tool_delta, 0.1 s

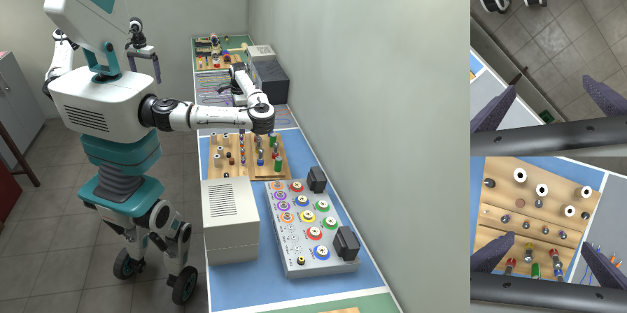R 8 721 1110, 0 99 13, -20 -13 97, 128. L -456 633 1377, 0 100 0, -93 0 37, 128. Base. Camera 916, -1 64 77, 100 1 0

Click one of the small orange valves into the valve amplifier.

R500477498509502511500 L500500500 B500500500
